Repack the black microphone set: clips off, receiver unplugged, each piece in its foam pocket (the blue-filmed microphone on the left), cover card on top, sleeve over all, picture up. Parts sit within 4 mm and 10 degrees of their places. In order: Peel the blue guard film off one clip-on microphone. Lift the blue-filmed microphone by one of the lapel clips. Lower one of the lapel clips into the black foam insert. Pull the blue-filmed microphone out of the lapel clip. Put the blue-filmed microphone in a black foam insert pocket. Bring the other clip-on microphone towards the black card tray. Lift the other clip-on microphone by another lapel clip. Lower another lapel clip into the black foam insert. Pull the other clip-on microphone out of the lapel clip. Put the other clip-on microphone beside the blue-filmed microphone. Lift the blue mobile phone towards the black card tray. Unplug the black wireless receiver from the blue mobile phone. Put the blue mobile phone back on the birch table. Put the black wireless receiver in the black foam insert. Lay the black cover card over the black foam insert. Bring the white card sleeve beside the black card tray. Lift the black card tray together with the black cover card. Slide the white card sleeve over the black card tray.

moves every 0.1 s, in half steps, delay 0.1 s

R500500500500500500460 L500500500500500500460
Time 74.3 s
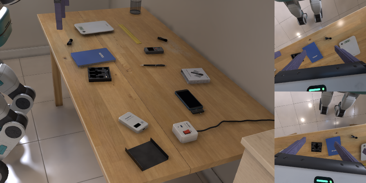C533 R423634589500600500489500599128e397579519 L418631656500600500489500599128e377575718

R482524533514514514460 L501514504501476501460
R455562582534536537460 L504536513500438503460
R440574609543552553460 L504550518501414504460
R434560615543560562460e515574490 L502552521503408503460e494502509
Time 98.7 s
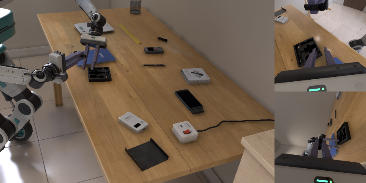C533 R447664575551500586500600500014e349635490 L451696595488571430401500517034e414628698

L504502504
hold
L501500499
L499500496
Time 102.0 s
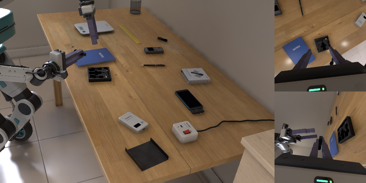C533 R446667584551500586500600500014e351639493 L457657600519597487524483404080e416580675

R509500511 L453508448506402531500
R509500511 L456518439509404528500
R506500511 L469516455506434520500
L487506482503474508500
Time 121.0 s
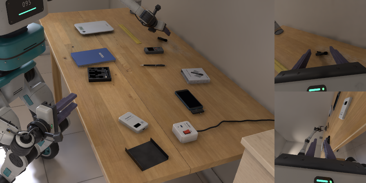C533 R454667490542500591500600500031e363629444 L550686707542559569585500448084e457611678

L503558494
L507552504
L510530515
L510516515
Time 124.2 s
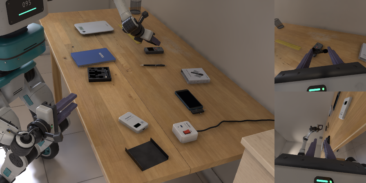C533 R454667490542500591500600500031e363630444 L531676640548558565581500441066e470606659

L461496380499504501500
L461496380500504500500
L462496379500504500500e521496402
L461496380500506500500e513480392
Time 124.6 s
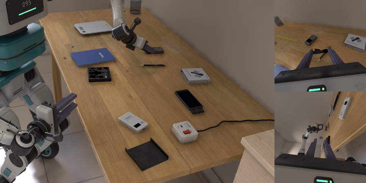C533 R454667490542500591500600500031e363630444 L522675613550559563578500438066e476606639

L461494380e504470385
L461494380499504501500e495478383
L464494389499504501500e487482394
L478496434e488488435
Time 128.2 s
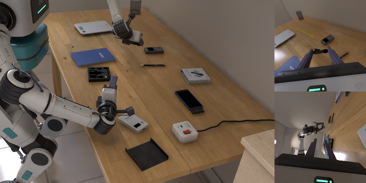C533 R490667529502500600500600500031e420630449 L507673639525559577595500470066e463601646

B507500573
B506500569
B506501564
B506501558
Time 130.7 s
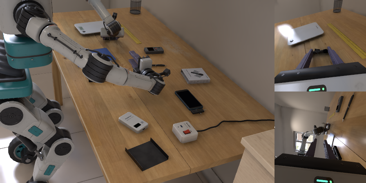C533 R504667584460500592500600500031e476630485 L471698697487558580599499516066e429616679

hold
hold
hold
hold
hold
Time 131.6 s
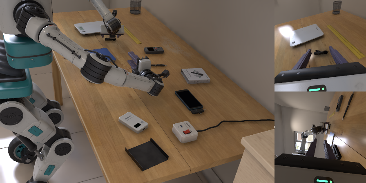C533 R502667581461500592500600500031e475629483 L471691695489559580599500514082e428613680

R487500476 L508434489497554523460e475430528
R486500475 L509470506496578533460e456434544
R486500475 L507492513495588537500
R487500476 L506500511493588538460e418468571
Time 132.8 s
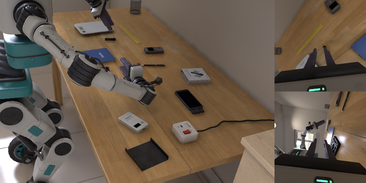C533 R494667565460500592500600500031e466625471 L472680696545587521475535410031e380589709

R491500483 L492500503496560524500e483514506
R491500483 L492498503496560524500e490536510
R491500483 L489500503496564527500e504548510
R490500482 L487500504497570528500e521540504
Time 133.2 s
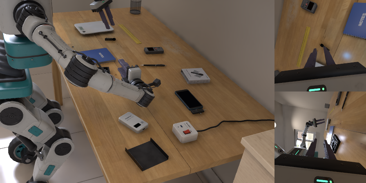C533 R492667561460500592500600500031e464624469 L470679697532595500431523431031e378595711

R490502479 L483506506496572530500
R489500477 L482516507495576531500
R487500476 L486532509496566527500
R487500476 L492554506499540516500
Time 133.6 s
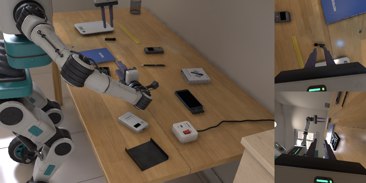C533 R489667556461500592500600499031e462622466 L467683698506599485403502476031e389599708

R489500480 L496554501500516506500
L499528501
L500506500
R500500500
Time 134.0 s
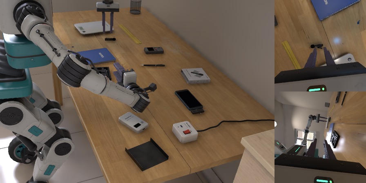C533 R488667553460500592500600500031e460622465 L466690699502599484401500483031e393602708

hold
L500506503
L501516507
L501524507
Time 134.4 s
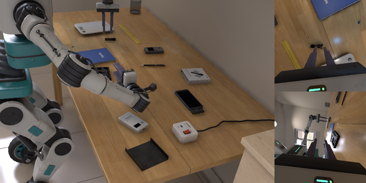C533 R488667553460500592500600500031e460622465 L466692699502599485401500483031e393603708

L501528501
L501528496
L501522496
L500516497
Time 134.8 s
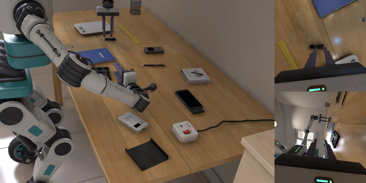C533 R488667553460500592500600500031e460622465 L467697699502599484401500483031e394606707

L499510499
L500506500
hold
hold
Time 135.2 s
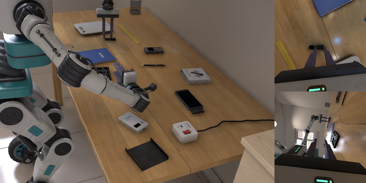C533 R488667553460500592500600500031e460622465 L467699699502599485401500483031e394607707

L500500500500500500469
hold
hold
hold
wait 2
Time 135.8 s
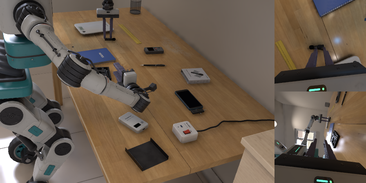C533 R488667553460500592500600500031e460622465 L467699699502599485401500483025e394607707

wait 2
R492500517 L500476500
R485500535 L500448500
R482500541 L500414497e487458501
R483500540 L499394490500500500500e486448500
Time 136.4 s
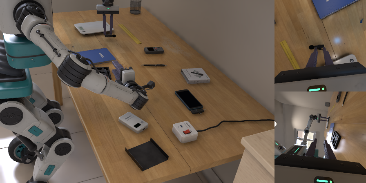C533 R485667560460500592500600500031e461622465 L467688699503599485401500483025e392601708

R483500540 L498400456501498501500
R483500540 L497424421503494503500
R483500540 L495456397506494503500
R485500541 L495480383506492503500
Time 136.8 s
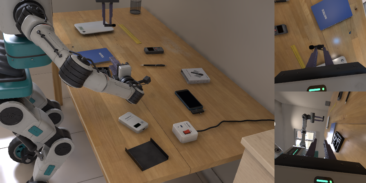C533 R482667567460500592500600500031e461623466 L466672687503599487402500480025e391594707

R485500541 L495490377504492501500
R483500540 L495492377504492501500e542472471
R483500540e510502510 L494494378503490503500e551468463
R483498540e513502513 L495494377503490503500
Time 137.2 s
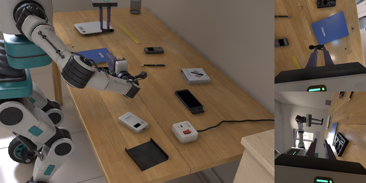C533 R477667578460500592500600500031e464625468 L465669656502600493404500473025e401586700

R483500540e511504511 L495494377504492501500
R483500540 L495494377504492501500
R485500541 L494492378504492501500
R483500540 L494492378504492501500
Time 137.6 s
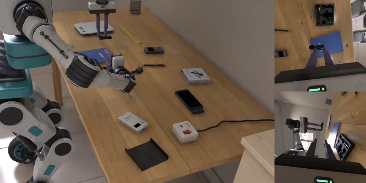C533 R474667587460500592500600500031e466626471 L464668629501600497406500467025e416580686

R483500540 L494494378504490501500
R485500538 L496494387503492500500e550482412
R490500524 L497496432500496500500e528486443
L498498479500498500500e507496484
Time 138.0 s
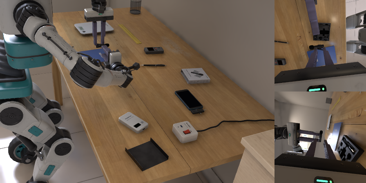C533 R470667594460500592500600500031e468628474 L463667607500600501407500462025e426577670

L500500500e499502504
Le499502504
hold
hold
R490500518501502499500
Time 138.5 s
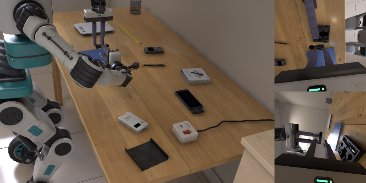C533 R470667594460500592500600500031e468628474 L463667606500600500408500461025e427577668

R483498537
R482498538
R487500530
R492500520
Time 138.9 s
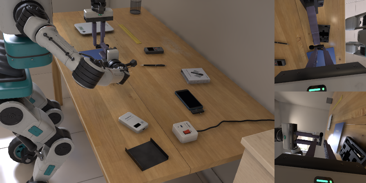C533 R467666601461500592501600500031e470631478 L463667606500600500408500461025e427577668

R496500513
hold
hold
R500500500500500500469
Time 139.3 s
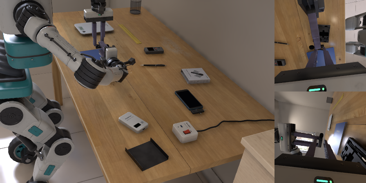C533 R466666603461500592501600500031e471631478 L463667606500600500408500461025e427577668

hold
hold
hold
hold
hold
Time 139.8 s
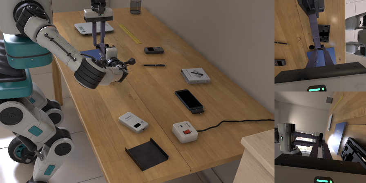C533 R466666603461500592501600500014e471631478 L463667606500600500408500461025e427577668

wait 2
R500502500 L500498500
R500504500 L500496500
R500508500 L500494500
R500508500 L500492500
R500506497 L500494500
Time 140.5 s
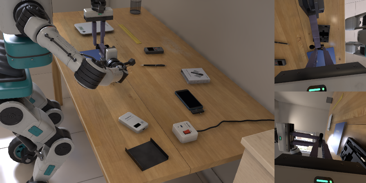C533 R466668603461500592501600500014e471632479 L463665606500600500408500462025e427576668

R500506497 L500494503
R503504494 L497496506
R504502490 L496498510
R507500482 L493500518
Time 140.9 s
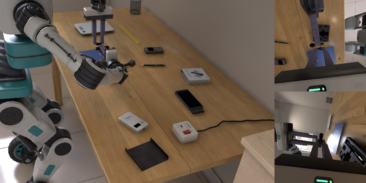C533 R467669602461500592501600500014e470632478 L463665608500600500408500461025e426576670

R508500477 L490500521
R506500486 L494500514
L497500506
hold
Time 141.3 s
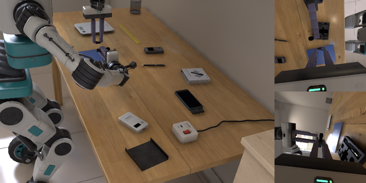C533 R468669599461500592501600500014e469631477 L461665611500600500408500461025e424576672

L500500500
R504500493 L500504494
R521498456 L494526458
R538496416 L487548419
R543496396e474470463 L484558405500502500500
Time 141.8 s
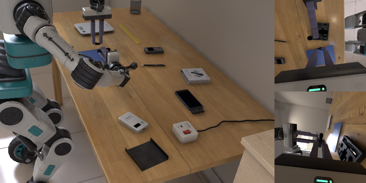C533 R471668592461500592501600500014e466628472 L460668605500600501408500461025e429578665

R543496396e479472470 L484558411499502499500
R542496398e483476477 L487560425
R542496398501498501500e486482483 L491560443
R543498396e487492487 L494560469
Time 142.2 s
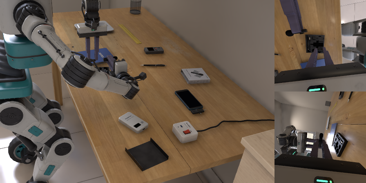C533 R480667572461500592501600500014e462623467 L457680588500600501407500462025e436583653

R540498405 L497554489e511524480
R524498442 L499532499e504508493
hold
R500500500 L500500500
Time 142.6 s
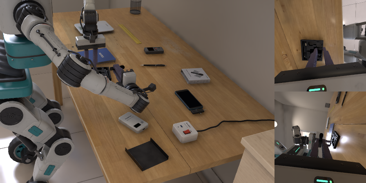C533 R488667553461500592500600500014e460622465 L457691584500600500407500462025e438588647

hold
L501502499
L507508499501502490500
L513516496503502483500
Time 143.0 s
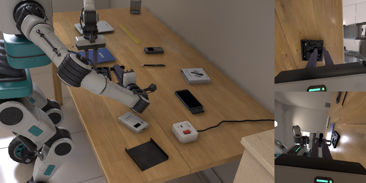C533 R488667553461499592500600501014e460622465 L457691583500600500407500462025e438588647

L507516496503502483500
L503514497503500489500
L499508501
L497504500
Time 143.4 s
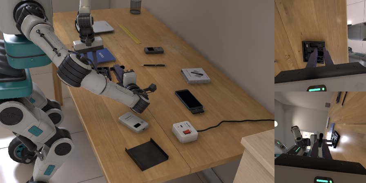C533 R488667553461499592500600501014e460622465 L458695583512599503408512463025e438586642

L500504500497500511500
L501508501496500524500
R501500501 L501506501496500518500
hold
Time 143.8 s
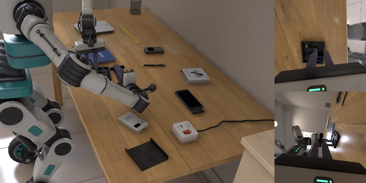C533 R488667553461500592500600501014e460622465 L458696583501600500407501463025e440591645

L500500500500500500500
hold
hold
L500500500500500500510
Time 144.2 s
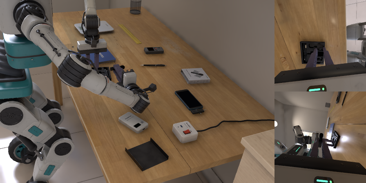C533 R488667553461499592500600501014e460622465 L458696583500600500407500463025e440591646

L500500500500500500509
hold
hold
hold
hold
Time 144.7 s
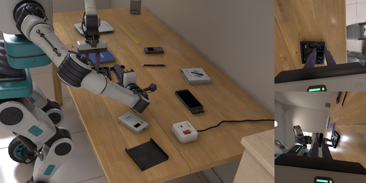C533 R488667553461499592500600501014e460622465 L458696583500600500407500463034e440591646

L501500499499500499500
L500494492486496492500
L499488487472492486500
L498490484463490480500
L500498480457490478500
